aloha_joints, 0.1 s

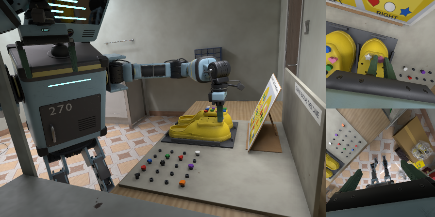R joints 139 26 -72 95 -63 114 -101, 418 -107 407, 0 0 -100, 0 -100 0, 110. L joints 106 62 -79 78 -94 92 -135, 547 475 123, 1 -1 -100, 49 -87 1, 17. Torso joints 426. Base. Camera 1091 -239 440, -77 58 -28, 62 78 -10
[1.858, 1.077, -1.381, 1.360, -1.646, 1.606, -2.359, 0.16, 2.425, 0.448, -1.260, 1.660, -1.107, 1.997, -1.766, 1.00, 0.426, 0.000, 0.000, 0.000]

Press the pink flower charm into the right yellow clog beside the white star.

[1.849, 1.076, -1.383, 1.358, -1.648, 1.596, -2.360, 0.00, 2.424, 0.447, -1.260, 1.659, -1.107, 1.997, -1.766, 1.00, 0.425, 0.000, 0.000, 0.000]
